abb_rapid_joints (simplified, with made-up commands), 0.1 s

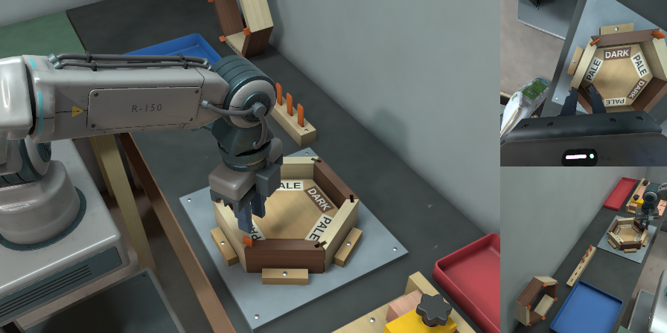R joints -70 -46 -92 118 -50 69 65, 340 -299 95, 0 0 -100, 91 42 0, 24. Torso joints 398. Camera 117 -742 654, 34 65 -68, 86 -51 -7
MoveAbsJ [-70.3,-46.2,-92.0,118.2,-50.2,69.4,65.2], v10, fine, tool0;
g_MoveTo 23.8;
Set_torso [397.7];

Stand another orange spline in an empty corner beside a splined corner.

MoveAbsJ [-76.9,-44.1,-92.9,118.8,-48.5,67.7,74.4], v300, fine, tool0;
